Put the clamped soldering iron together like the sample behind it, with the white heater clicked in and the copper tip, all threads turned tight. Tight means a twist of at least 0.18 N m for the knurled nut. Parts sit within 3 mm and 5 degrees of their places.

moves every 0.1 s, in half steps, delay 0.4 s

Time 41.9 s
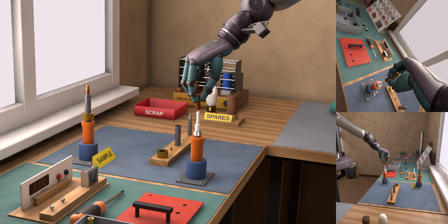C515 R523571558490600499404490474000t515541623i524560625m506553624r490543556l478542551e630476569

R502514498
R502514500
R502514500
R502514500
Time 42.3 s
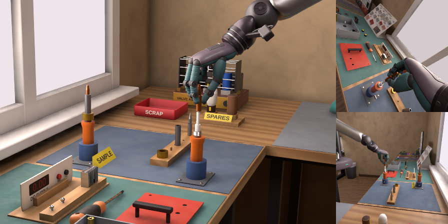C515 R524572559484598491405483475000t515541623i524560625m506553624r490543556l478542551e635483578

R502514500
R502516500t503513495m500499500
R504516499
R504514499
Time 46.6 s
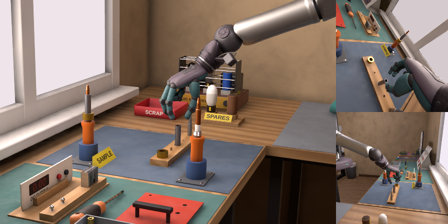C515 R514594608491600501404492474028t515525624i523569626m506569625r490540566l479539560e623511596

R500554498502500500500t500505499i500497499m500498499l500500499
R500544498t500499500i500499500m501500500l500501500
R500534498t500505499i500496499m500496499r500500499l500500499
R502520498t501510497i499494498m500494498r500500497l500500497
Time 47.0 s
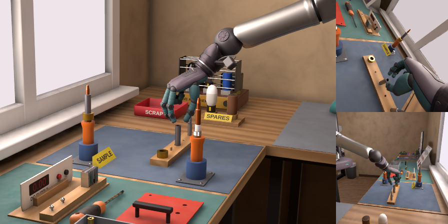C515 R514598608491600501404492474020t515529624i523564626m506565625r490540566l479539560e623512596

Rt501516495i499492497m499492497l501500497
Rt500497501i500503501m500502501r500500501l500500501
Ri501503501m500502501
Rt500502500i500499500m500499500r500500501l500500501
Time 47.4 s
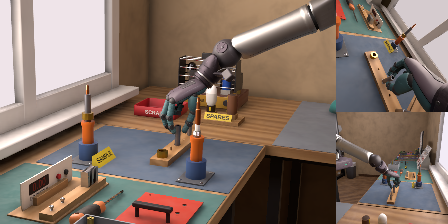C515 R514605608491600502404492474015t515532624i523562625m506563625r490540565l479539559e621516597

Rt501512496i499494498m500494498r500500497l501500497
Rt501515495i499492498m500492497r500500497l501501497
Rt500497501i500502501m500501501r500500502l500500502
Rt500502500i500499500m500499500r500500502l500500502
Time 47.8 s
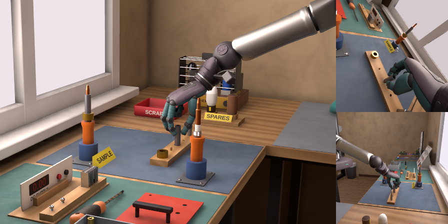C515 R514606608491600502404492474014t515533624i524562625m506562625r490540565l478539559e621517598

Rt501509497i499495498m500496498r500501499l500500499
Rt501514495i499493497m500494497r500500497
Ri499493498m500493498r500500497
Rm500494498r500500497l501501498
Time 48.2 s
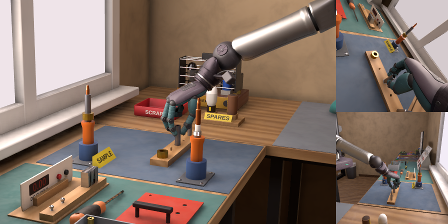C515 R514606608491600502404492474010t516535623i523560625m506560625r490540564l479539558e621517598

Rt501512496l501501498
Rr500500497l501501498
Rr500501497l500500498
hold
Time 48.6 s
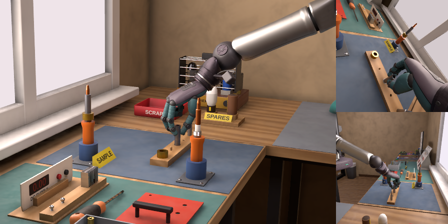C515 R514606608491600502404492474007t516537623i524559625m506559624r490540562l479540556e621517598

Rr500501498l500500498
R500490500
R500474500m500494497r500501498l500501498
R500448498
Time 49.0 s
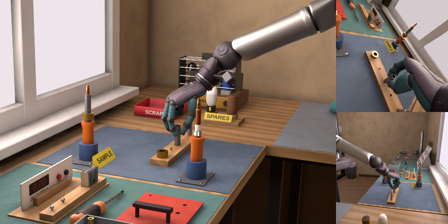C515 R514606608491600502404492474007t516537623i524559625m506559625r490541559l479541553e621517598

R502418498
R503392495
R505374491
R505364481
R508362469
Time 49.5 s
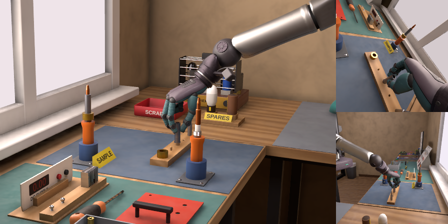C515 R514603608491600502404492474007t516537623i524559625m506559624r490542556l478541551e621515597

R511368448e526424456
R516382425
R519406401
R524434382
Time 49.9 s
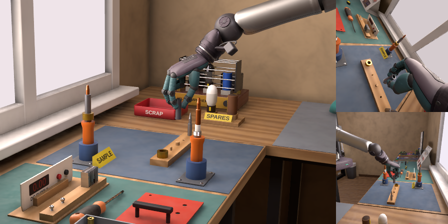C515 R514585607491600502404492474007t516537623i524559625m506559624r490542556l478541551e624505593

R526456369
R528468363
R529474361
R527478359
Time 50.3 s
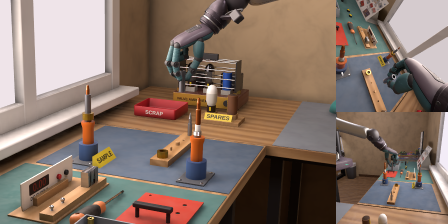C515 R516565597491600503404492474007t516537623i524559625m506559624r490542556l478541551e629492585

R525490375
R521506404
R516516437
hold
